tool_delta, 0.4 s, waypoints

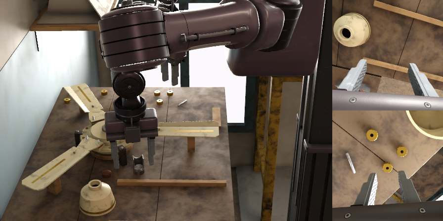R -12 804 1577, 0 100 0, -67 0 74, 34. L -95 718 1010, 0 100 1, 99 0 13, 67. Base. Camera 861, -2 50 86, 100 3 0

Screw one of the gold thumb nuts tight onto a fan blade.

R502500541500500500501 L500500500500500500500 B500500500
